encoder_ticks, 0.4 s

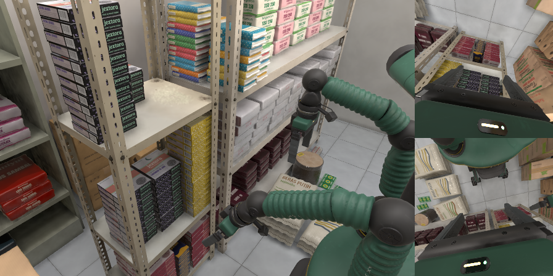R joints -5 0 13 72 0 108 17, 367 -102 888, 0 0 -100, 0 100 0, 110. L joints 3 -6 0 127 3 28 -5, 485 210 674, 53 0 -85, 0 100 0, 110. Torso joints 211. Base. Camera 118 731 1476, 52 -65 -55, -78 -62 0
1995,2050,2191,2868,2047,3274,2244,110,2083,1979,2054,3488,2084,2363,1993,110,211,0,0,2048

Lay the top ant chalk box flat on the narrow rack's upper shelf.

1995,2051,2191,2868,2047,3274,2244,110,2095,2123,2102,3639,2092,1925,2006,86,211,0,0,2048
